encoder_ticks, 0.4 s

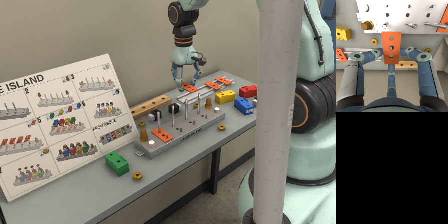R joints 6 16 113 0 44 -66, 422 -44 130, -1 -1 -100, 49 87 -1, 38, tips 0 -28 146, 23 13 146, -22 12 146. Torso joints 280. Base. Camera -241 555 586, 66 -52 -54, -63 -77 -3
2111,2228,3331,2051,2551,1296,38,0,-28,146,23,13,146,-22,12,146,280,0,0,2048

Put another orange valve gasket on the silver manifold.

1968,2151,3419,2029,2551,1451,23,0,-21,144,15,6,143,-17,10,144,280,0,0,2048
